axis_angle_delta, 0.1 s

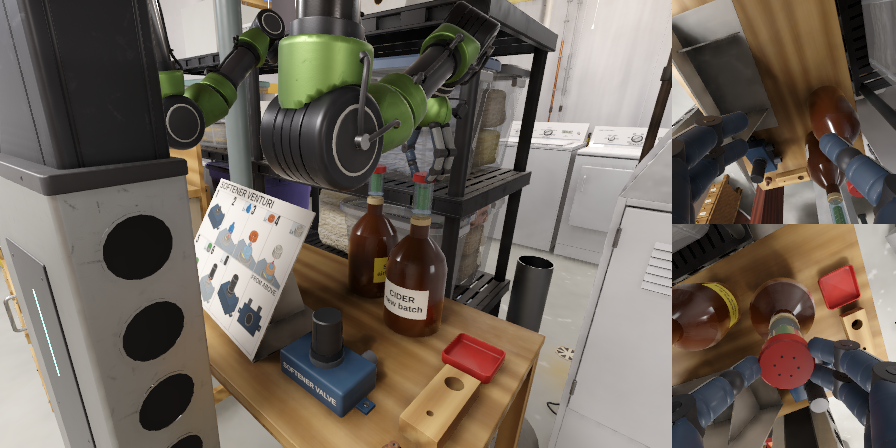R 383 -200 336, -1 -3 -100, -45 -89 3, 35, tips 0 -25 145, 12 26 146, -12 26 147. L 432 161 402, -12 -15 -98, 82 -57 -1, 55, tips 0 37 145, 12 -36 147, -12 -35 147. Base. Camera -255 -447 453, 77 55 -32, 58 -81 1

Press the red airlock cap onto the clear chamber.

right position: 0.0 -0.1 -0.4; rotation: 0.00 0.04 -1.00 1.5; gripper: 2.0; thumb: 0.0 1.9 -0.6; index: 0.0 -1.8 -0.5; middle: 0.0 -1.9 -0.6
left position: 0.0 0.0 0.0; gripper: 5.5; thumb: 0.0 0.0 0.0; index: 0.0 0.0 0.0; middle: 0.0 0.0 0.0
base: 0.0 0.0 0.0
